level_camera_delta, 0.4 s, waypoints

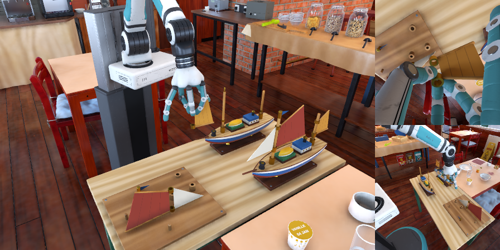R 7 432 813, 13 98 -16, 62 -20 -76, 12, tips 0 -14 146, 100 -32 140, 8 11 147, -8 11 146, -89 -29 145. Base. Camera 713, -1 51 86, 100 2 0

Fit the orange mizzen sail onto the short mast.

R609469603503500500488t500517489i500500500m492485490r507488492l500500500
